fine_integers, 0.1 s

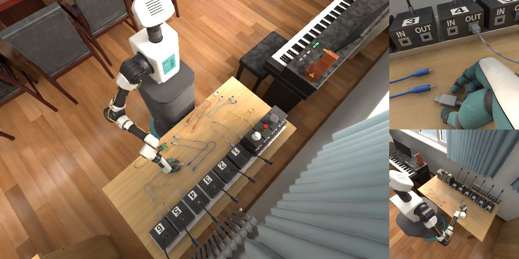R 445 -313 14, 33 63 -71, 89 -46 0, 16, tips 16 25 124, 15 69 126, 7 44 74, -10 40 66, -21 39 59. Base. Camera 660 -373 1199, -25 24 -94, 69 72 0
44452,-31260,1364,-22042,-13486,-9179,1639,1551,2503,12434,1503,6900,12561,665,4385,7393,-957,3994,6608,-2097,3941,5923,0,0,0

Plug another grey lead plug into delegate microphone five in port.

44460,-31251,1268,-22056,-13485,-9171,906,1450,3000,12434,1502,6298,12560,655,4337,7352,-960,3985,6603,-2075,3938,5923,14,-4,1
